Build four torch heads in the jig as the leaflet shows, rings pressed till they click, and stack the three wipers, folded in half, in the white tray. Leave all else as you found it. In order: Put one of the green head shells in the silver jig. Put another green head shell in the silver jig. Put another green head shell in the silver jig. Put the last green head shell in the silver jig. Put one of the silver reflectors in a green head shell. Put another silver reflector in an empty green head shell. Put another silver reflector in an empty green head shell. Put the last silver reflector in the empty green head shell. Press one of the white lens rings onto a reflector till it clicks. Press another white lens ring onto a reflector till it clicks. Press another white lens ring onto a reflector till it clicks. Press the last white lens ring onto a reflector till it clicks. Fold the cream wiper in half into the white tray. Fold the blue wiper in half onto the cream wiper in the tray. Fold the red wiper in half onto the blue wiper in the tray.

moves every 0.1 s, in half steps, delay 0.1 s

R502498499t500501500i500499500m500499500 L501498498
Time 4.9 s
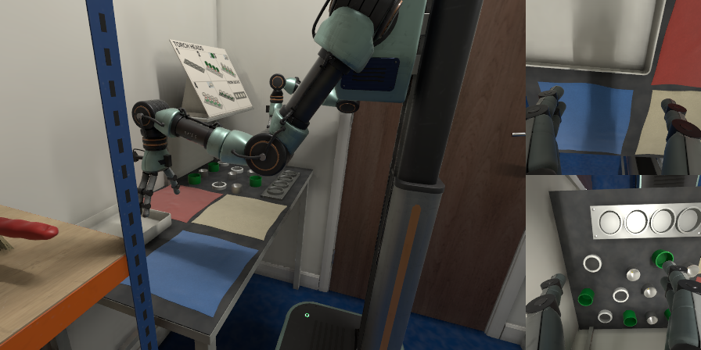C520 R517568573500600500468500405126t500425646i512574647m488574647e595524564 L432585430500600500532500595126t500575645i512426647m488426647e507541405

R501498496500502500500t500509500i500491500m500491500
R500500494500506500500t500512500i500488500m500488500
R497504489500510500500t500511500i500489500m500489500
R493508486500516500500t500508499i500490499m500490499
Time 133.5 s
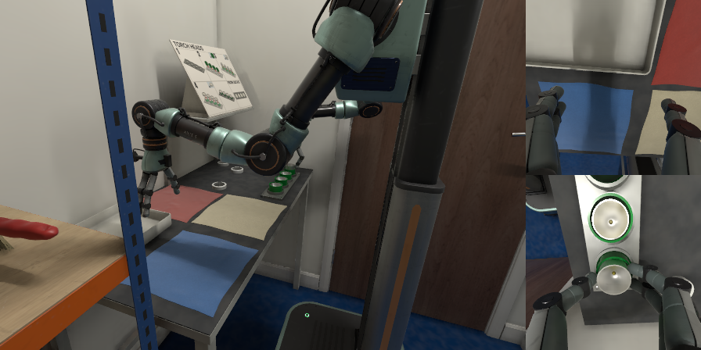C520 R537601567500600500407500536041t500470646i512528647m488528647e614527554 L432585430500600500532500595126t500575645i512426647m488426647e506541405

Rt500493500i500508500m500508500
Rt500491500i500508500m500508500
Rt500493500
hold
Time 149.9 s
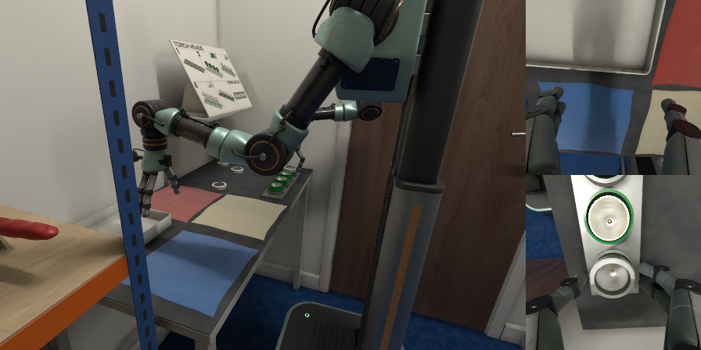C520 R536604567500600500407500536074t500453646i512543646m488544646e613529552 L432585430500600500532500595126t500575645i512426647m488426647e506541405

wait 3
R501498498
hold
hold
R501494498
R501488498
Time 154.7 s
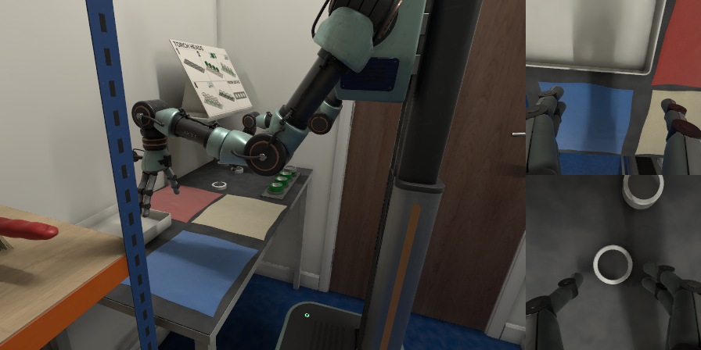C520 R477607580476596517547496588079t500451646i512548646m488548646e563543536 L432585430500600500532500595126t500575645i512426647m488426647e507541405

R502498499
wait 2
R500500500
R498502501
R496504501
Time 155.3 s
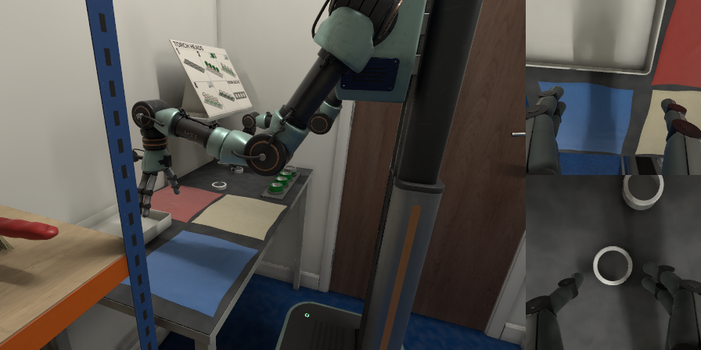C520 R477607581476596517547496588079t500451646i512548646m488548646e562542536 L432585430500600500532500595126t500575645i512426647m488426647e507541405

R495508503
R493512504
R493512504
R493510502
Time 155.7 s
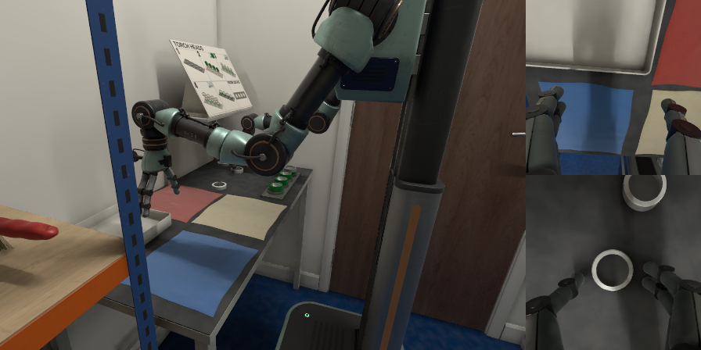C520 R475609582476596517547496588079t500451646i512548646m488548646e560542536 L432585430500600500532500595126t500575645i512426647m488426647e507541405

R496508501
R496506501
hold
hold
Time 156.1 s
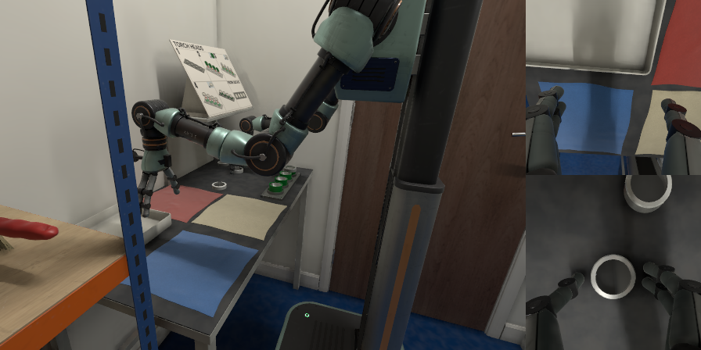C520 R474612582476596517547496588080t500451645i512548646m488548646e557541536 L432585430500600500532500595126t500575645i512426647m488426647e507541405

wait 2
Rt500505500i500495500m500495500
Rt500506500i500494500
hold
Ri500494500m500495500
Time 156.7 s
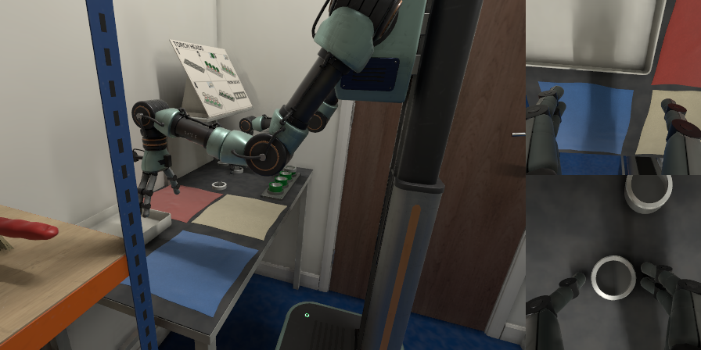C520 R473611582476596517546496588073t500454645i512544646m488545646e557541536 L432585430500600500532500595126t500575645i512426647m488426647e507541405

Ri500495500m500495500
Rt500504500i500495500m500495500
Rt500505500i500495500m500495500
Ri500495500m500495500
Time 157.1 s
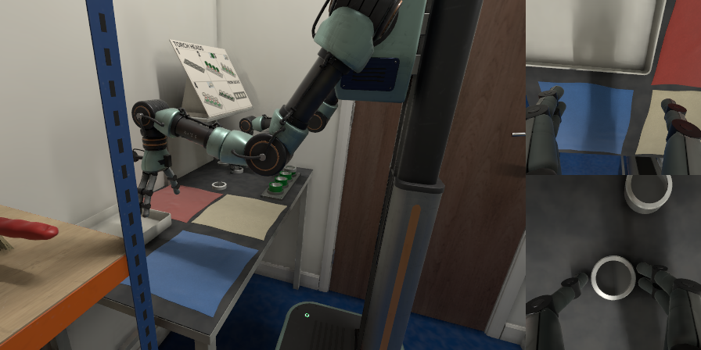C520 R473611582476596517547496588066t500457645i512539646m488542646e557541536 L432585430500600500532500595126t500575645i512426647m488426647e507541405

Rt500505500i500495500m500495500
R502498499t500505500i500495500m500495500
Rt500505500i500495500m500495500
Rt500501500i500499500m500495500
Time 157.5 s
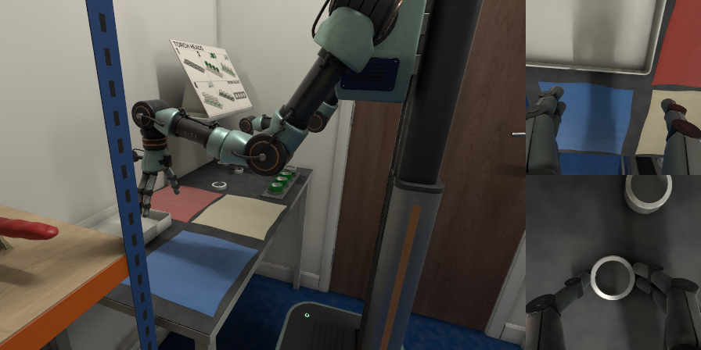C520 R474611582476596517546496588058t500461646i512534646m488539646e557541536 L432585430500600500532500595126t500575645i512426647m488426647e507541405

Ri500501500m500495500
Rt500499500m500495500
Rm500495500
Rm500495500
Rm500495500
hold
Rm500495500
Rm500499500
Rt500504500i500497500m500497500
Rt500508499i500495499m500494499
Rm500494499
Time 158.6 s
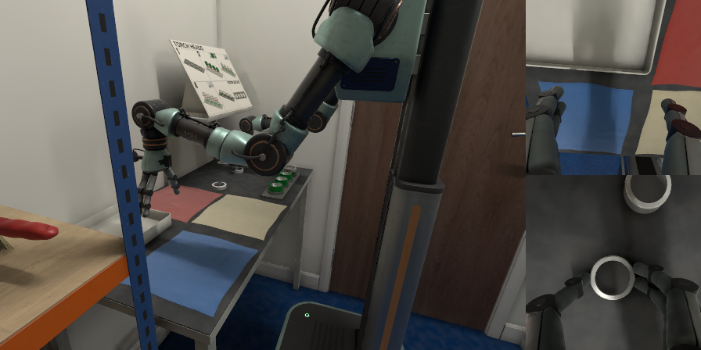C520 R474611582476596517546496588056t500461646i512534646m488536647e557541536 L432585430500600500532500595126t500575645i512426647m488426647e507541405

R503498497t500507499i500495499m500493499
R507498496i500494500m500492499
R515498492m500493499
R524496488
R534496482
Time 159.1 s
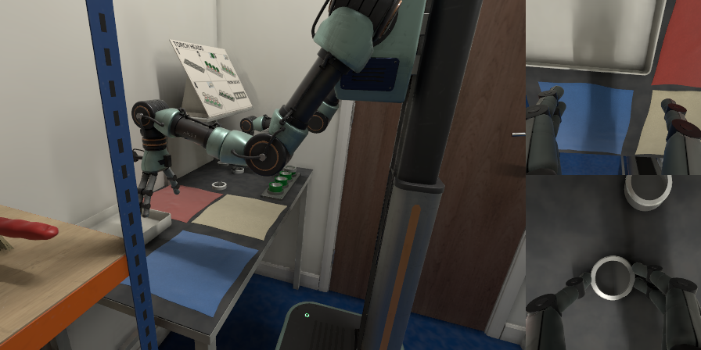C520 R475611581476596517546496588054t500463645i512533646m488534646e559542536 L432585430500600500532500595126t500575645i512426647m488426647e507541405

R543496478
R548498476
R550498474
R550498474
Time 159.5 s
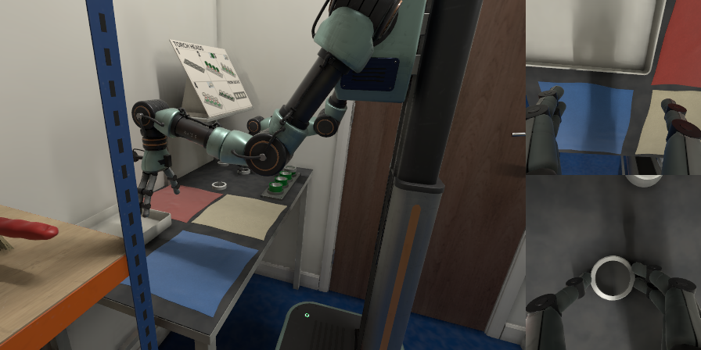C520 R483611577476595517546496588054t500463645i512532647m488534646e570545534 L432585430500600500532500595126t500575645i512426647m488426647e507541405

R546500475
R539500479
R531500484
R520500489
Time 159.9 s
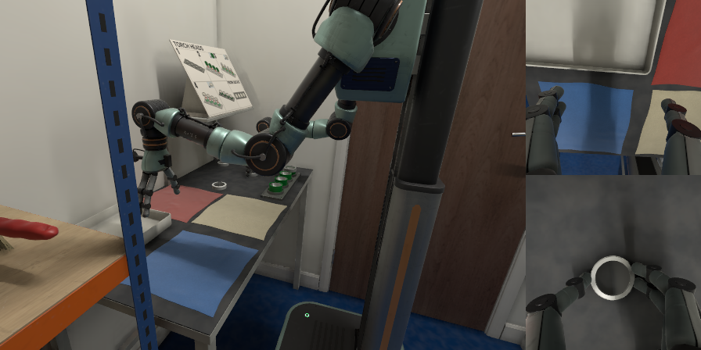C520 R493611572476595517547496588053t500463645i512532647m488534646e581547532 L432585430500600500532500595126t500575645i512426647m488426647e506541405

R512500495
R505500497
hold
hold
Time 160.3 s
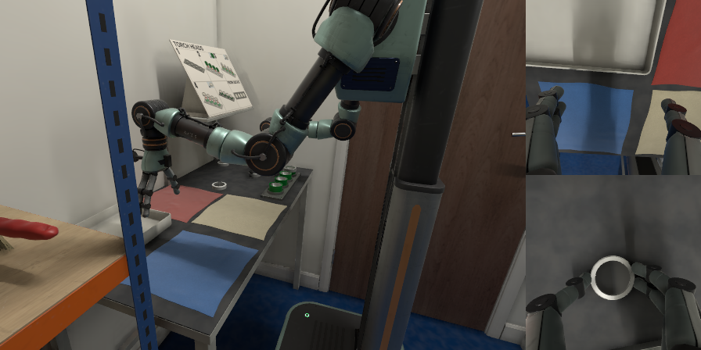C520 R496611571476595517546496588053t500463645i512532647m488534646e584547532 L432585430500600500532500595126t500575645i512426647m488426647e506541405

Rt500505499i500497499m500495499
Rt500502500i500499500m500498500
Rt500499500i500501500m500501500
Rt500498500i500502500m500502500
Rt500497500i500504500m500504500
Rt500496500i500505500m500505500
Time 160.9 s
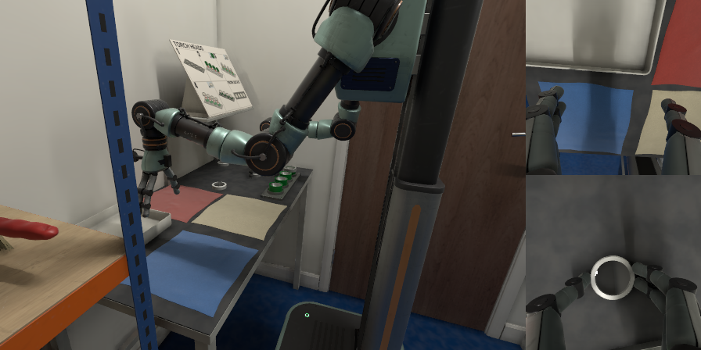C520 R496611571476596517546496588056t500461646i512533647m488536647e584547532 L432585430500600500532500595126t500575645i512426647m488426647e506541405

Rt500490500i500514500m500512500
Rt500493500i500512500m500513500
Rt500495500i500509500m500512500
Ri500503500
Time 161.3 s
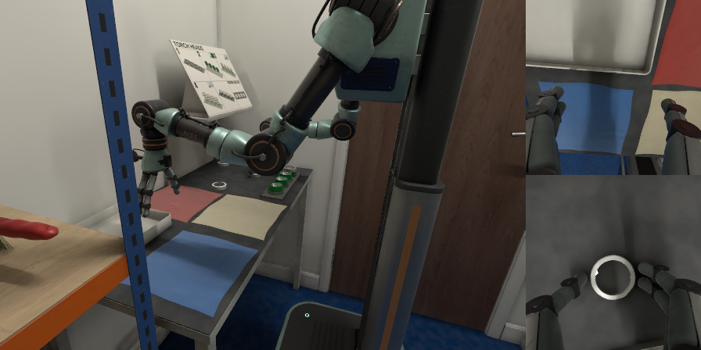C520 R496611571476596517547496588074t500453646i512544647m488544647e584547532 L432585430500600500532500595126t500575645i512426647m488426647e506541405

Rm500500499
Rm500497500
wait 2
R502498499499498498500
R502498499497494495500
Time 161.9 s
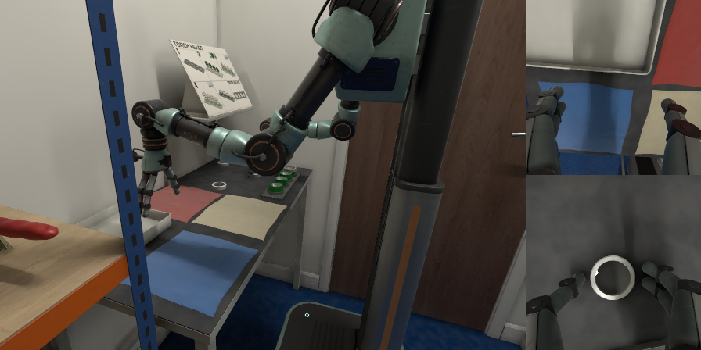C520 R496611571476596517547496588078t500452646i512547647m488547646e584547532 L432585430500600500532500595126t500575645i512426647m488426647e506541405

R500496500498490493500
R498496501497484489500
R498498499493478486500
R499498498492474483500
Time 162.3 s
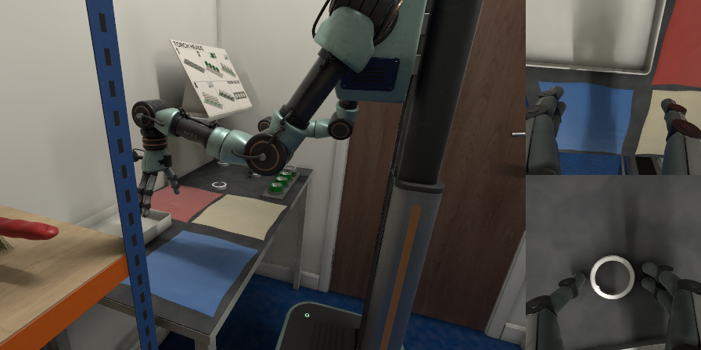C520 R496611571480597513539495592077t500452646i512547647m488547647e581546533 L432585430500600500532500595126t500575645i512426647m488426647e506541405

R500498500492474483500
R500498500492474483500
R500498500492476483500
R498498499493480486500
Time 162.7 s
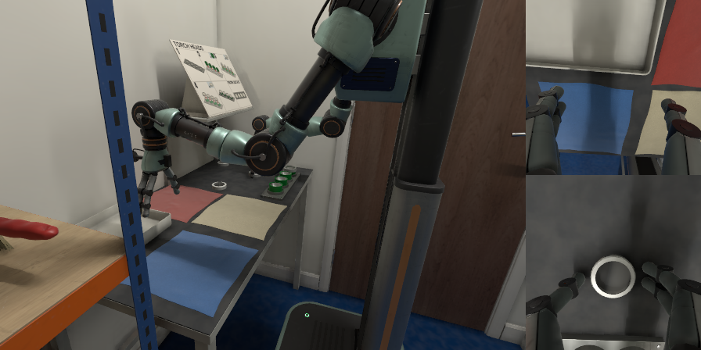C520 R496612571491599505520497598077t500452646i512547647m488547647e573545536 L432585430500600500532500595126t500575645i512426647m488426647e506541405

R498500499495484488500
R500500500498490493500
R502500499499496496500
R502498499501498498500
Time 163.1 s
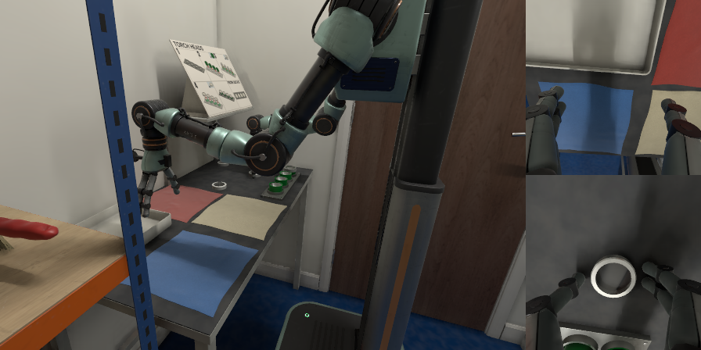C520 R495612571499600500508500600077t500452646i512547647m488547647e567543536 L432585430500600500532500595126t500575645i512426647m488426647e507541405

hold
hold
Rt500504500i500495500m500495500
hold
Rm500495500
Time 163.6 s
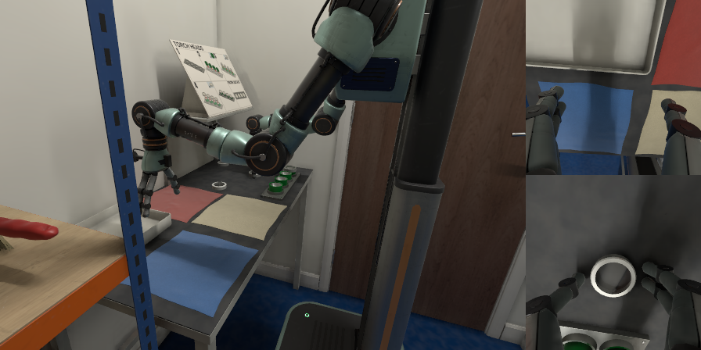C520 R495612571500600500507500600077t500453646i512547647m488547647e567543536 L432585430500600500532500595126t500575645i512426647m488426647e507541405

Rt500503500i500495500m500495500
Rt500504500i500495500m500495500
Rt500504500i500495500m500495500
Rt500505500i500495500m500495500
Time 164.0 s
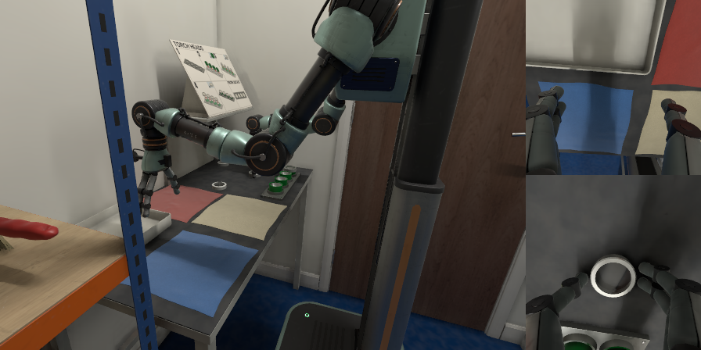C520 R495612571500600500507500600067t500457646i512541647m488540647e567543536 L432585430500600500532500595126t500575645i512426647m488426647e507541405

Rt500505500i500495500m500495500
Rt500505500i500495500m500495500
Rt500505500i500495500m500495500
Rt500499500i500495500m500500499
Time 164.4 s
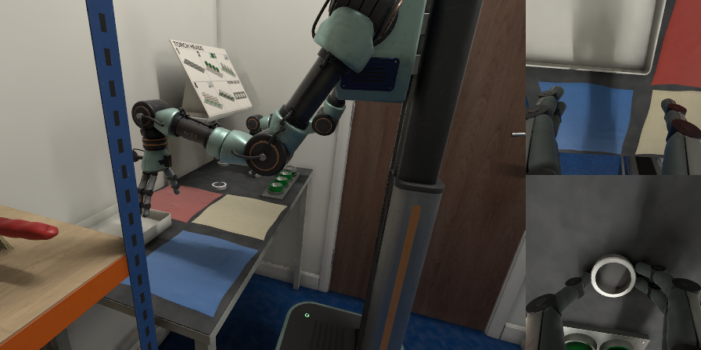C520 R495612571500600500507500600057t500462646i512537647m488536647e567543536 L432585430500600500532500595126t500575645i512426647m488426647e507541405

Rt500499500i500495500m500501500
Rt500501500i500499500m500499500
Rt500506499i500498500m500496500
Rt500510498i500496499m500493499
Rt500510498i500495499
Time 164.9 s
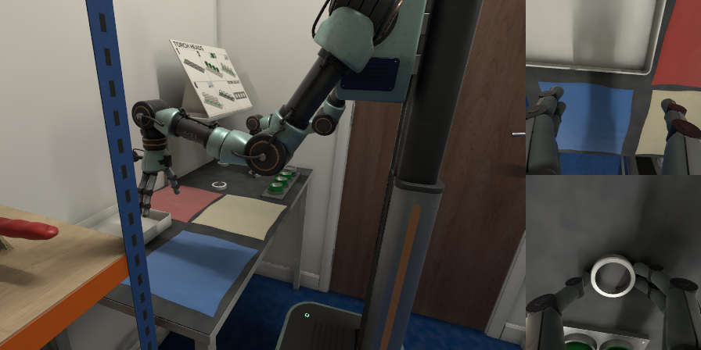C520 R495612571500600500507500600056t500462646i512535647m488536647e567543536 L432585430500600500532500595126t500575645i512426647m488426647e507541405

Ri500494499m500493499
R501496498t500508499
R501492498500498500500
R502486499500494500500
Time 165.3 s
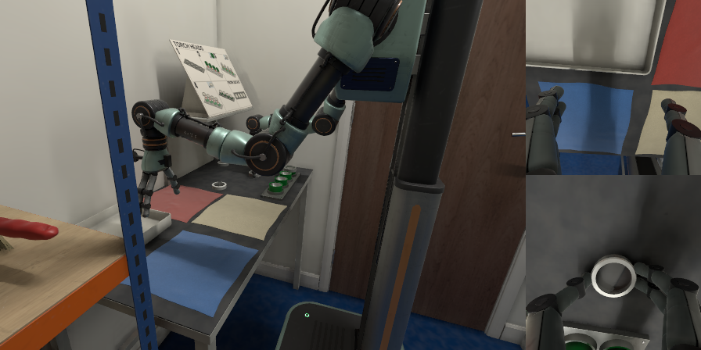C520 R495612571500600500507500600054t500464645i512535647m488535647e567543536 L432585430500600500532500595126t500575645i512426647m488426647e507541405

R504480499500492500500
R505474497500486500500
R510472494500482500500
R515474492500478500500
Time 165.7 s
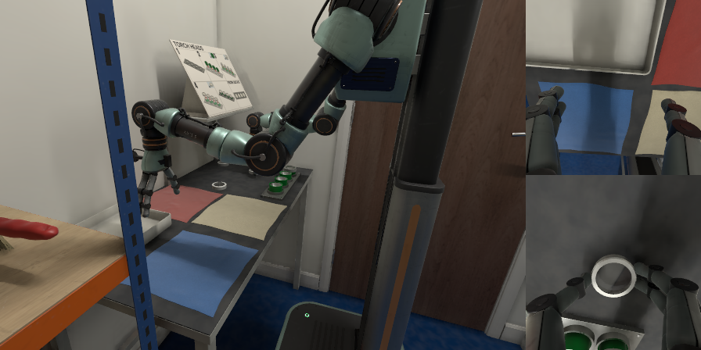C520 R496608571500600500500500600054t500464645i512535647m488535647e568543537 L432585430500600500532500595126t500575645i512426647m488426647e507541405

R520478487500472500500
R523480483500470500500
R526484482500470500500
R525484484498470499500
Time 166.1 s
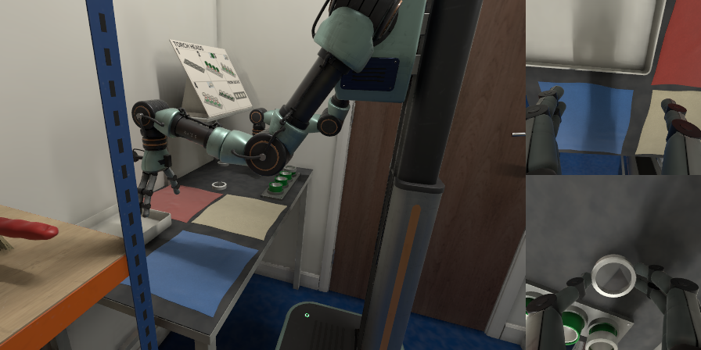C520 R499604568500600501481500598054t500464645i512535647m488535647e573544537 L432585430500600500532500595126t500575645i512426647m488426647e507541405

R527486484498468499500
R527486483500468500500
R528486481500468500500
R527484483500468500500
